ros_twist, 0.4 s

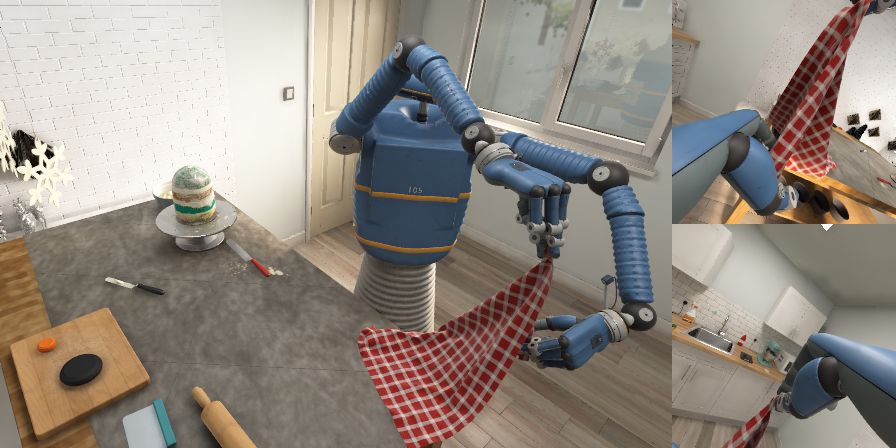R 833 200 465, 48 23 -85, 77 36 53, 0, tips 26 62 199, 30 86 201, 11 72 101, -19 69 90. L 729 268 94, -41 -79 -46, -89 46 0, 34, tips 26 -34 198, 27 -117 200, 11 -70 120, -18 -65 106. Camera 1649 -242 960, -86 -3 -50, -6 100 5

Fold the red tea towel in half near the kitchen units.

right_twist: {linear: {x: 0.000, y: 0.000, z: 0.000}, angular: {x: 0.00, y: 0.00, z: 0.00}}
right_gripper: {position: 0.000}
right_thumb: {thumb_x: 0.000, thumb_y: 0.000, thumb_z: 0.000}
right_index: {index_x: 0.000, index_y: 0.000, index_z: 0.000}
right_middle: {middle_x: 0.000, middle_y: 0.000, middle_z: 0.000}
right_ring: {ring_x: 0.000, ring_y: 0.000, ring_z: 0.000}
left_twist: {linear: {x: -0.004, y: 0.011, z: 0.000}, angular: {x: 0.00, y: 0.00, z: 0.00}}
left_gripper: {position: 0.034}
left_thumb: {thumb_x: 0.000, thumb_y: 0.000, thumb_z: 0.000}
left_index: {index_x: 0.000, index_y: 0.000, index_z: 0.000}
left_middle: {middle_x: 0.000, middle_y: 0.000, middle_z: 0.000}
left_ring: {ring_x: 0.000, ring_y: 0.000, ring_z: 0.000}
